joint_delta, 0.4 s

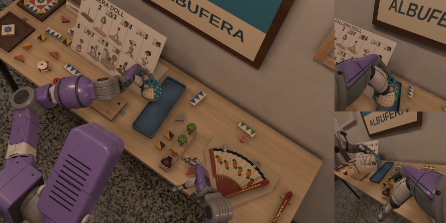R joints 56 52 4 124 -88 80 -139, 441 -172 156, -18 68 -71, 97 26 0, 96, tips 15 -12 123, 21 106 124, 4 106 125, -13 107 122. L joints 111 47 -65 106 43 -67 113, 664 125 197, 46 -61 -64, -80 -60 0, 11, tips 15 -27 124, 16 -62 125, 7 -45 63, -10 -43 56. Torso joints 343. Base. Camera 65 -291 1383, 40 22 -89, 58 -81 6

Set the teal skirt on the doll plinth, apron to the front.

R499500501501500500500500t500500500 L498584532531588540422489t503479493i503521492m500500500r500501500 B500500500
